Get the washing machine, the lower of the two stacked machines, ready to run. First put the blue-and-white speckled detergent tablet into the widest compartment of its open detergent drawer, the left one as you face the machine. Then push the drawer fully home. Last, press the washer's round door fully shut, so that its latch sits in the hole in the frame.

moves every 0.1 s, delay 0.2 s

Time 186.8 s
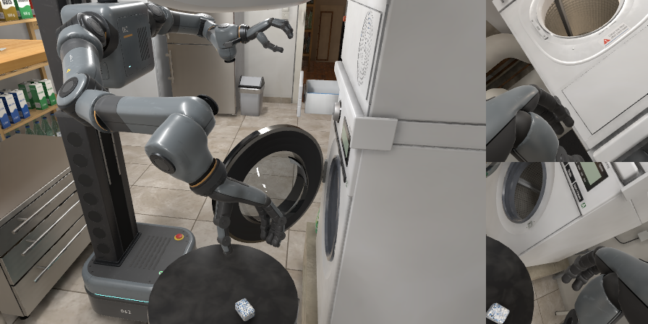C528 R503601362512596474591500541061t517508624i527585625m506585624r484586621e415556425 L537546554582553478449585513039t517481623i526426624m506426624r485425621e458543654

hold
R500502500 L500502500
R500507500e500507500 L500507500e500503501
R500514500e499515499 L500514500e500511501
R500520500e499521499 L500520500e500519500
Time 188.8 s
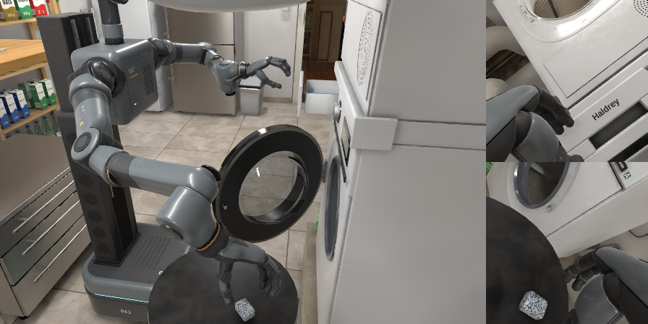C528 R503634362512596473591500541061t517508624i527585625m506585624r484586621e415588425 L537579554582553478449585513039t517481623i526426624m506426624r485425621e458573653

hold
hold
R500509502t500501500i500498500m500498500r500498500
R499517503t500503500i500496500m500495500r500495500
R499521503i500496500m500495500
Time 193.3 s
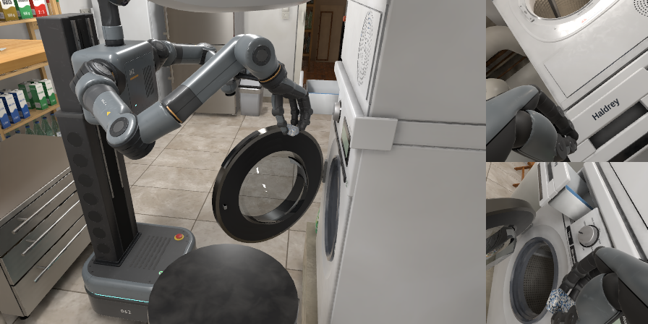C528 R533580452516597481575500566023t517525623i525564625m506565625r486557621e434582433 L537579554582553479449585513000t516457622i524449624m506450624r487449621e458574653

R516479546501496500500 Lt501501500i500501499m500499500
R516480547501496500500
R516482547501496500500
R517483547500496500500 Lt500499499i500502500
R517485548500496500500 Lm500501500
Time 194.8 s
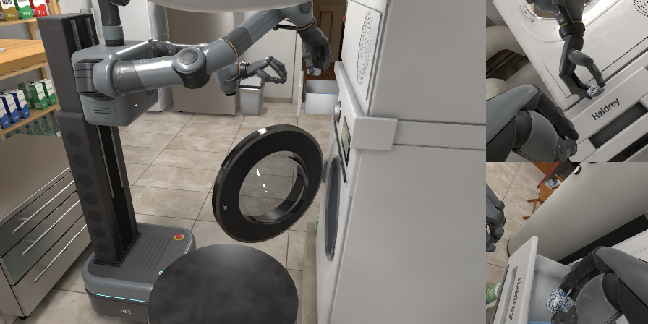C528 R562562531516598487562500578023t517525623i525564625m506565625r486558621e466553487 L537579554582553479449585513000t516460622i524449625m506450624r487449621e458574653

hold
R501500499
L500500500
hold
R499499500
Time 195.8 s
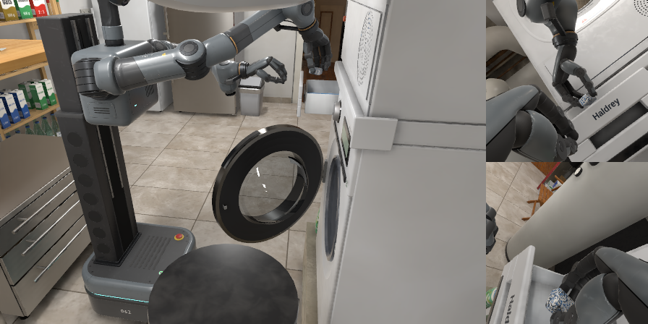C528 R564564536517598487562500579023t518524624i525564625m506565625r486557621e465549496 L537579554582553478449585513000t517459623i524448625m506450624r487449621e458574654

R502527500
R503527500
R505525500
R506525500t500513497i499491498
R507520499 L500500500
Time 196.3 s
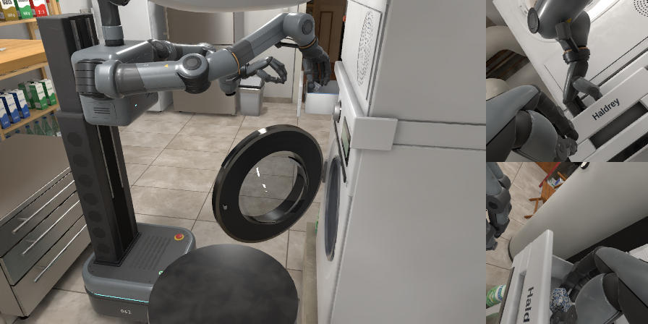C528 R565578536516598487562501579023t519525624i525564625m506565625r486557621e466558492 L537579554582553478449585513000t516459623i524448625m506450624r487449621e458574654

R506515499
R504510500
R503508500
R502505500 Lt501497500i500503499
hold
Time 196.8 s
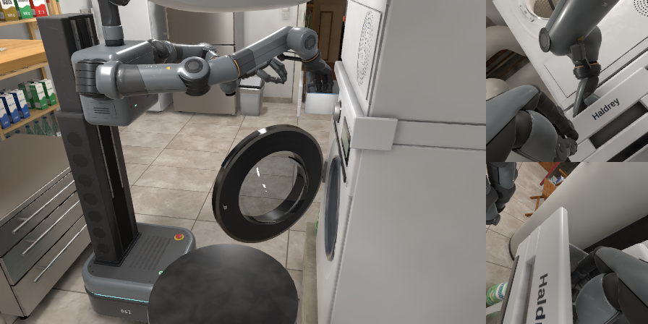C528 R569587536516598487562501579023t518524624i525563625m506565624r486557621e466561495 L537579554582553478449585513000t516459623i524448625m506450624r487449621e458574654

hold
hold
Rt501510498i500494498m500497499 Lt500498499i500502499
Rt500503500i500498500m500499500
Rt500499500i500501500m500501500r500501500
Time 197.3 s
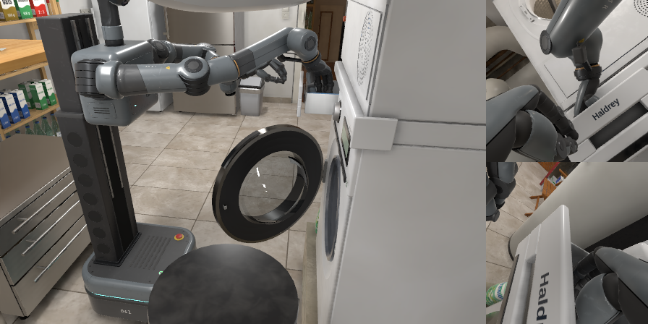C528 R569588536516598487562500579023t518524624i525563625m506564624r486557621e466561496 L537579554582553478449585513000t517459623i524448625m506450624r487449621e458574654

Rt500499500i500502500r500502500
Rt500499500i500502500m500502500r500503500
Rt500498500i500502500m500503500r500503500
Rt500495500i501507500m500506500r499507500
Rt500497500i501508500m500506500r499510500
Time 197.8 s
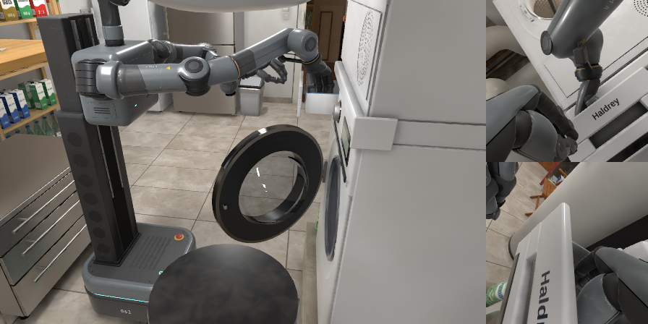C528 R569589536516598487562501579028t517522624i525566625m506566624r486560621e466561496 L537579554582553478449585513000t516459623i524448625m506450624r487449621e458574654

Rt500500499r499510500
Rt500502500i500502500r499508500 Lt501497499i500503499
hold
R500499500r500502500
R499497500 Lt500498499
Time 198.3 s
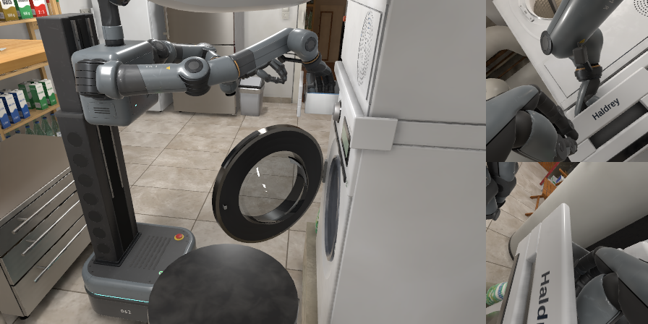C528 R569588536516598487562501579037t517520624i526573625m506573624r485573621e466561496 L537579554582553478449585513000t516459623i524448625m506450624r487449621e458574654

R496490500
R494483500e501496489
R493474500501500500500
R492467500
R493463500
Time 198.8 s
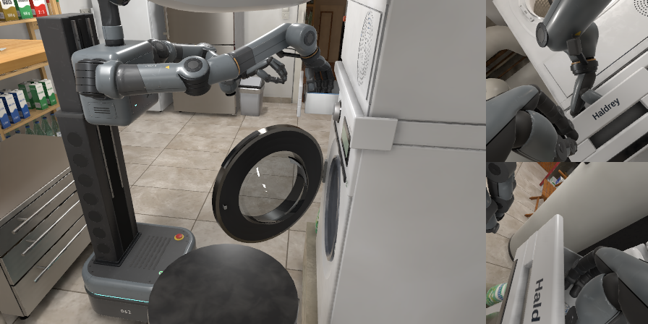C528 R567583536516598487562500579036t517520624i526573625m506573624r485574621e466560494 L537579554582553478449585513000t516459623i524448624m506450624r487449621e458574654

R495463500
R496469500
R497477500
R499488500
hold
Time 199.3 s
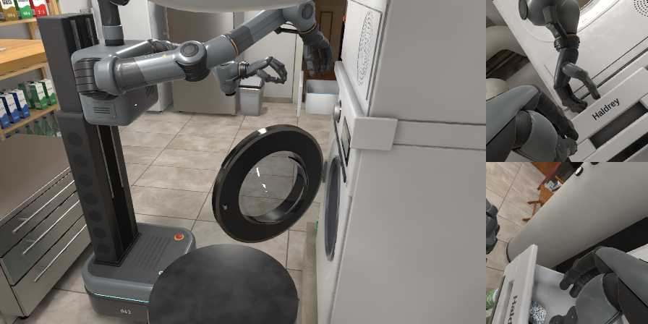C528 R564564536516598488562500579036t517520624i526573625m506573624r485574621e465550495 L537579554582553478449585513000t516459623i524448624m506450624r487449621e458574654

R500500500500501500500
hold
hold
R492499495t499504499i500496499m500498500r500497500
R482499491t499506499i499493499m500495500r500495500 L501500499
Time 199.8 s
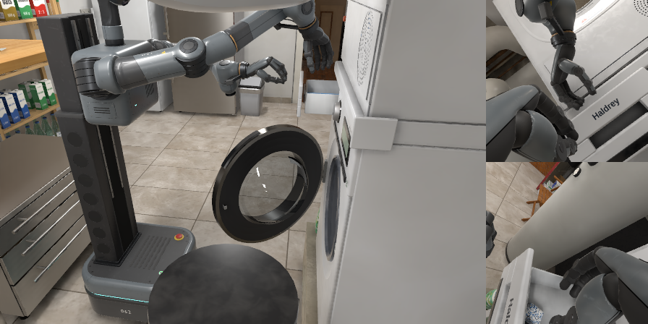C528 R564563536516598488562500578036t517520624i526573625m506573624r485574621e465548496 L537579554582553478449585513000t516459623i524448624m506450624r487449621e458574654

R471498484501502500500t500505500r500495500 L509501492
R463497480501503500500t500503500i500496500m500495500r500494500 L517501485500501500500
R458500479501502500500t500503500i500497500m500495500r500494500 L522501481
R456504481501502500500t500503500i500497500m500495500r501494500e488529458 L524501481
R457513485502503500500t500503500i500496500m500495500r501494500e485529463 L525500484e517504480
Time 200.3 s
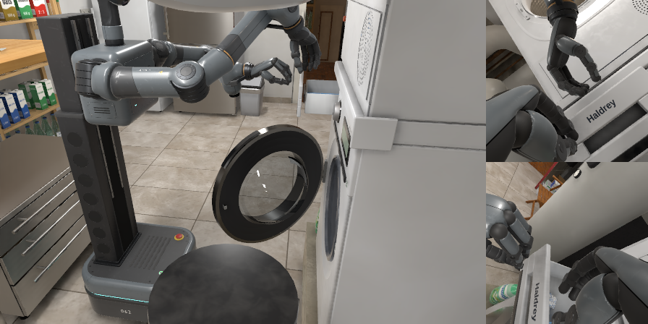C528 R550561529517598488564498577024t517526623i525566624m506567624r486567621e465561478 L542579550582553478449585514000t516459623i524448624m506450624r487449621e461576650

R459522490502503501500t500503500i500496500m500495500r501494500 L527499488e514502482
R464530495502503501500t500504500i500496500m500495500r501494500 L533500491e514501481
R470537499501503501500t500504500i500496500m500495500r501494500 L538501493e513502481
R474541503501503501500t500504500i500496500m500495500r501494500 L540500493e513501480
R476542505502503500500t500504500i500496500m500495500 L538499494e512500480
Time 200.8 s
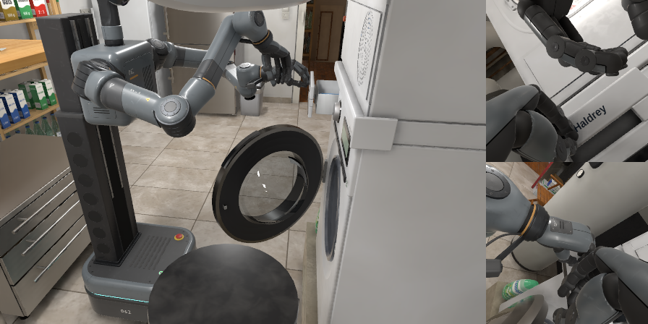C528 R528572523518598490569495573012t517531623i525560624m506559625r487557621e457579459 L558580542582553478449585514000t516460623i524449624m506451624r487449621e470579640

R478543504502503500500t500504500i500496500m500495500 L531499495e510500482
R478545505501502501500t500504500i500496500m500496500 L524499496e508499485
R481546502500502500500t500504500i500496500 L516499496e506499488
R484545499501502500500t500504500 L510500498
R488544496501502500500t500504500i500498500 L508500499t501497500
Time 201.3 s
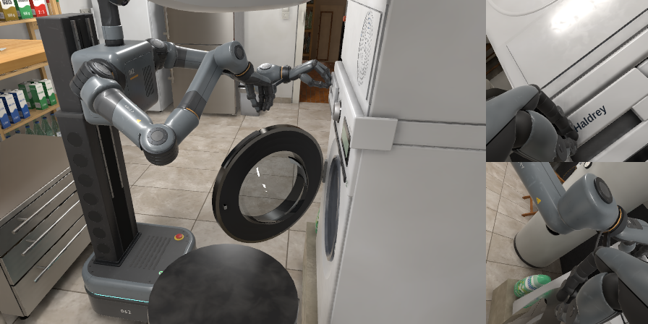C528 R515599525518598491573493568000t517537623i524553624m506551625r487552621e442599451 L576579539582553477449585514000t516460623i524449624m506451623r487449621e476579629

R492542494501502500500t500501500 L510501499
R496535494t501505498i500497499m500498499 L512501499t501496499
R499524496501501500500t501510497i499494498m500497499 L513502499i500499501
R501513498t501513495i499492497m500496498
Rt501504499i500497499m500499500 Lt501495498i500497501
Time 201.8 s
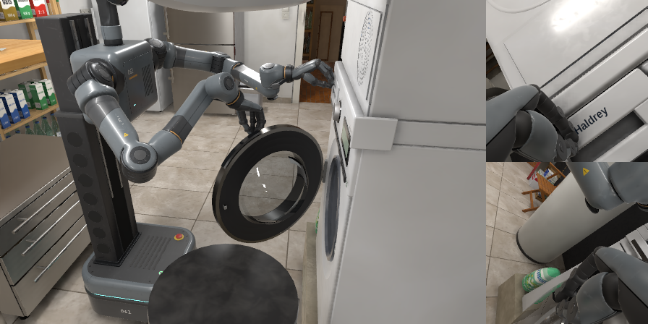C528 R510617523518598492575492566000t517540623i524552625m506550624r487552621e432608447 L578579538582553478449585514000t516462624i524452623m506455622r487452620e477579627

Rt501501499i500498499 L511503499m500494503
Lt500495498
Rm500500499
Li500496502
L510504500i500495502
R504503499 Lt500495499
R506504498
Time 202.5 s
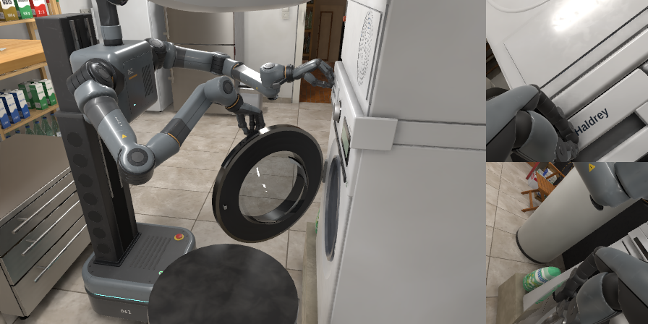C528 R509619523518598492575491565000t517540623i524551624m506550624r487552621e430609447 L578578538582552478449585513000t516464623i523454623m506456621r487453620e477579626

R506504498
hold
Lm500492504
hold
Li500494502
R505502496 L507504501t500497499i501492502m500490504r500494502
R508503488500501501500 L498503504t500509500i502481504m500480505r499485503
R509503481501503501500 L486501508t500524501i503470504m500470505r498475503
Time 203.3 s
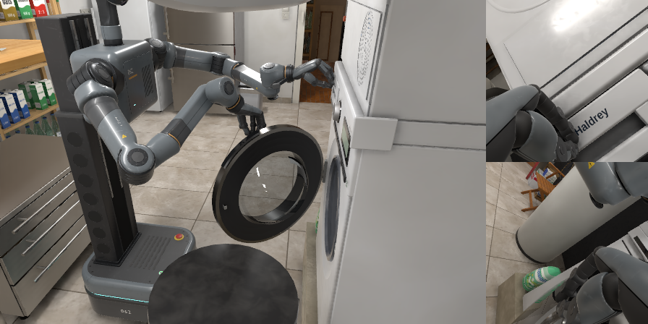C528 R510619522518598492575491565000t517540623i524551624m506550624r487552621e430609447 L578579538582553478449585513000t516464623i524453623m506456621r487452620e477579627

R503503477502506499500 L471498513t500530500i503465501m500462503r497466501e487495527
R497503471503509498500 L458496517i503473498m500474499r498477499e483494532
R493505466505511496500 L452495519t500510499i501488498m500487498r499488498e479494534
R493507461506513495500 L452496518i500497500e478493532
R495509457506513494500 L454497517t501500500i500501500e478491529
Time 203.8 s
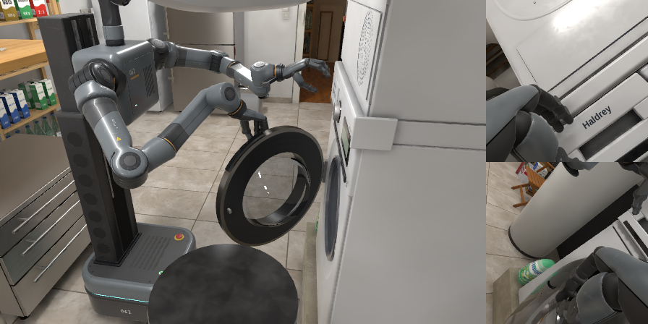C528 R512621510519598495581487557000t517540623i524551624m506550624r487552621e420611441 L564578544582553478449585514061t516492623i527414625m506416625r484417622e469578640

R498511455506513493500 L460498514i500502500m500501500e480491524
R501513455506513492500 L470498510m500501500e485492517
R505514455505513491500 L480499506t500499500
R509515455505513490500 L490500503i500501500
R512516457505513490500
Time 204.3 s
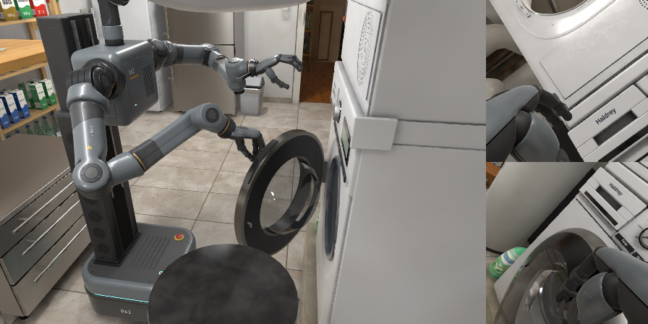C528 R511626489530595500589472536000t517540623i524551624m506550624r487552621e401614437 L544576552582553478449585513062t517493623i527414625m506414624r484415621e461574651

R515518459504512489500
R519518461503511489500
R521518462503512489500
R523519464502512488500
R525521467501511488500
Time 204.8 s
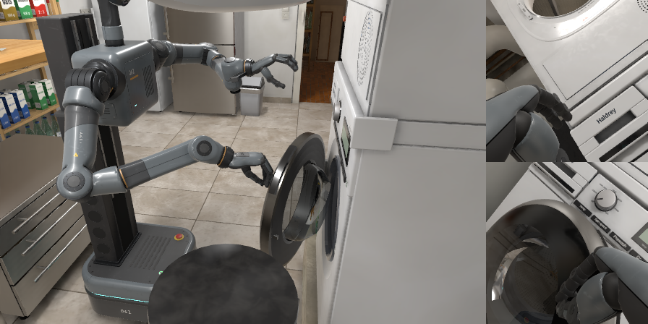C528 R518635465548588499587452512000t517540623i524552624m506550624r487552621e389622443 L542576553582553478449585514061t517492623i527415625m506415624r484415621e460573652

R527520470501511488500
R527519474501511488500
R525518479500509489500
R523515483499508491500
R522512486499507492500
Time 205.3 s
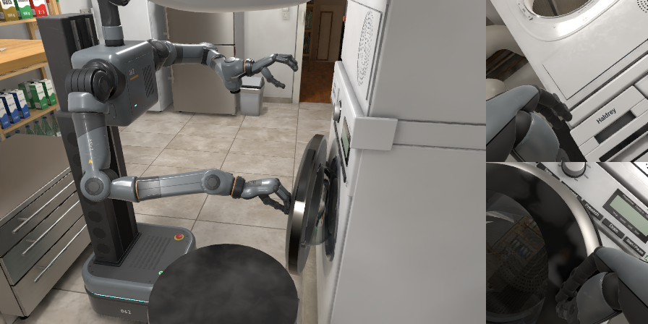C528 R533645446565575490575434492000t517540623i524552624m506550624r487552621e396634464 L542576553582553478449585514061t517492623i527415625m506415624r484415621e460573652

R520511488500506493500
R518509490500505495500
R515506493
R513502496499501499500
R511500497500501499500 L500500500
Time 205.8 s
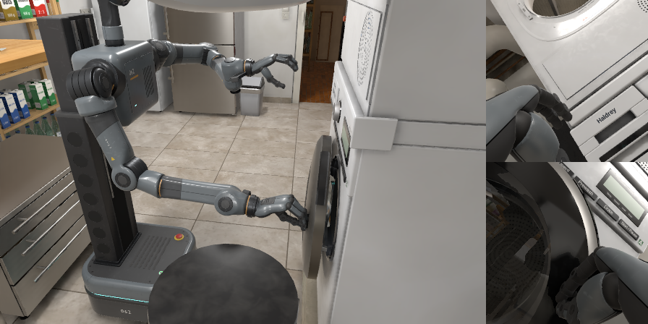C528 R544652438573566481564424484000t517540623i524551624m506550624r487552621e412635482 L542576553582553478449585514061t517492623i527415625m506415624r484415621e460573652

R510500497
R512501496t501504499i500502501
R513501496
R514501496t501505499i500504502
R514501497
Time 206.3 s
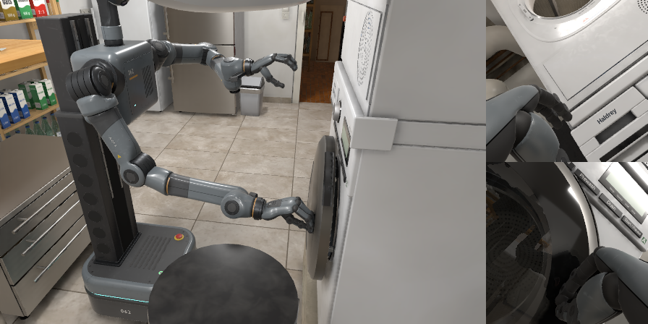C528 R548652436574564480562423484000t516537623i523546622m506547622r487552621e418633483 L541576553582553478449585514061t517492623i527415625m506415624r484415621e460573652

R514501497t501505499i500505502m500503502
R514502497
Rt501506498i501508503
hold
Ri501510504
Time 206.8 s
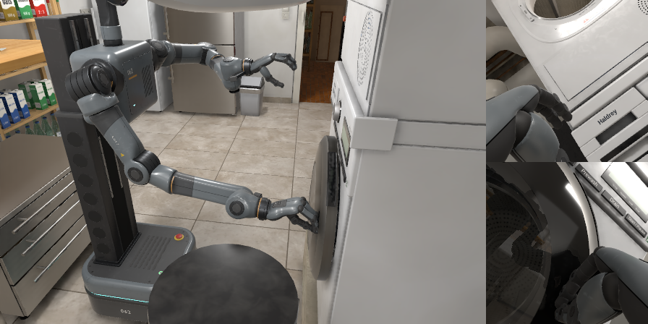C528 R552652436574564480562423483000t515534624i523542621m506543620r487552621e422631482 L541576553582553478449585514061t517492623i527415625m506415624r484415621e460573652

Rt501507498
Rt501506498
Ri501511504
L506504498
L507505498
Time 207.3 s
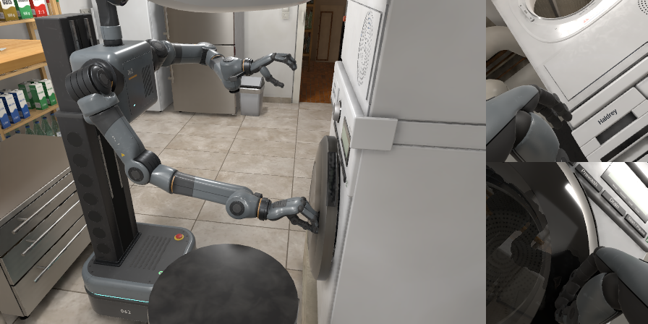C528 R552652436574564480562423483000t515533624i523542620m506543620r487551621e422631483 L541576553582553478449585514061t517492623i527415625m506415624r484415621e460573652

R511503497 L508505497
hold
Ri501512504
R511503498r500501500
Rt500505499
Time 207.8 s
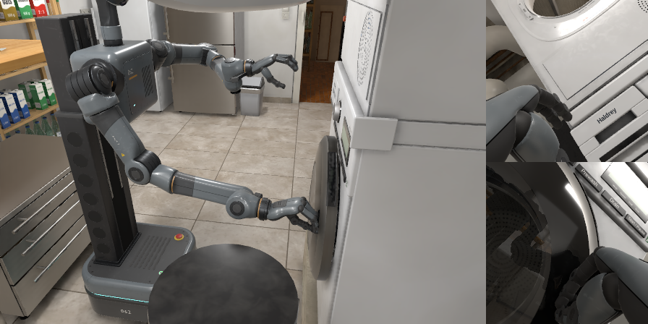C528 R552652435574564480562423483000t515533623i523543619m506542620r487551621e422631483 L542576553582553478449585514061t517492623i527415625m506415624r484415621e460574651

R509503498i501512505m500509504
R502501500t500497500i502520507m500512504r499509502
R492499502t500484500i503531507m500530506r498520502
R478494504t500476500i503537505m500532504r498522501
R466488507i503532503m500525502r498520499
R457488507t501490500i502523499m500514499
R454490506t501498500i501505499m500506499
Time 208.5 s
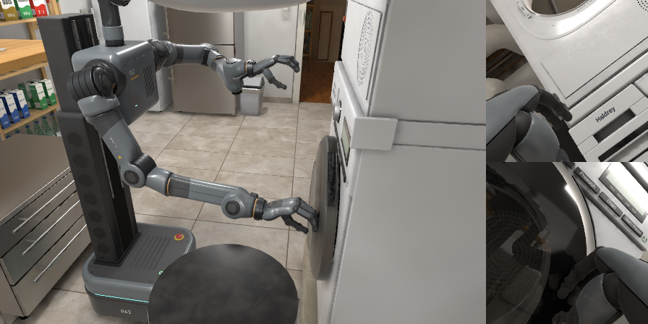C528 R547652436574564480562424484030t515520624i525566625m506567625r486568623e415634483 L543577552582553478449585514061t517492623i527415625m506415624r484415621e460574652

R456491506i500498500
R461492506
R470493506t501501500i500497500
R480495505
R491498503
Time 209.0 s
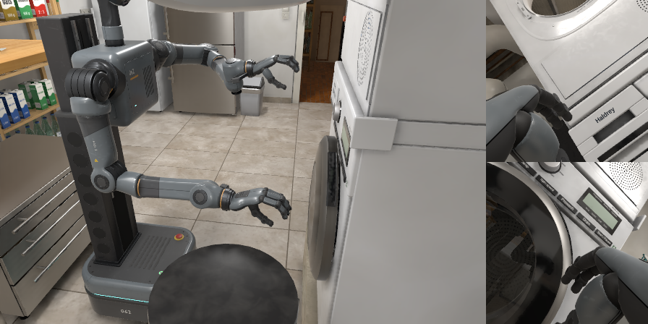C528 R524646440574564480562424484054t516511624i527583625m506581624r484580621e390639483 L543577552582553478449585514061t517492623i527415625m506415624r484415621e460574651

R499500501t500501500i500499500 L500500501
hold
Rt500501500i500499500
hold
hold
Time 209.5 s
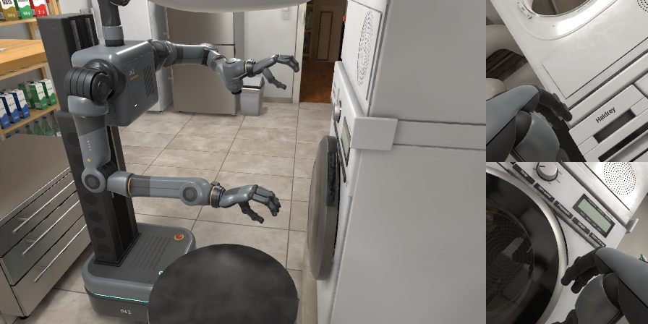C528 R518645441574565480562424484051t516513624i527580625m506581624r484580621e385638483 L543577552582553478449585514061t517492623i527415625m506415624r484415621e460574652

R499499500
R497498501
L500500500
R499499501
hold
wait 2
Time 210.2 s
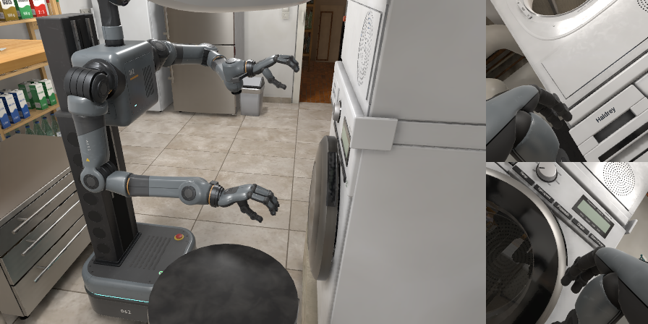C528 R518645442574565480562424484051t516513624i527580625m506581624r484580621e384638483 L543577552582553478449585514061t517492623i527415625m506415624r484415621e460574651

hold
hold
hold
hold
hold
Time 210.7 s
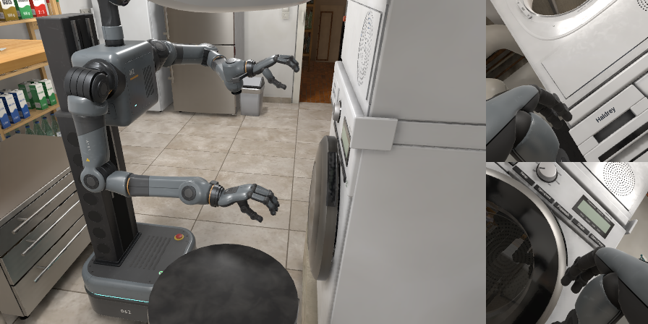C528 R518645442574565480562424484051t516513624i527580625m506581624r484580621e384638483 L543577552582553478449585514061t517492623i527415625m506415624r484415621e460574651

hold
hold
hold
hold
hold
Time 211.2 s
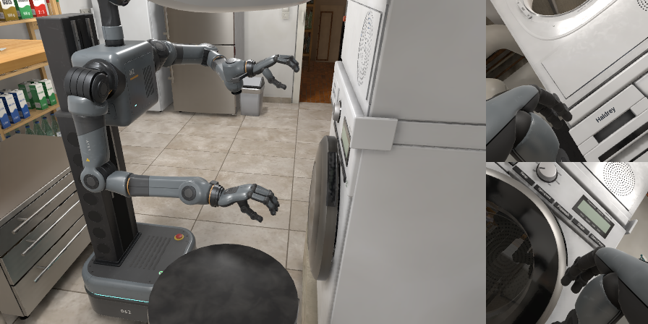C528 R518645442574565480562424484051t516513624i527580625m506581624r484580621e384638483 L543577552582553478449585514061t517492623i527415625m506415624r484415621e460574651

done
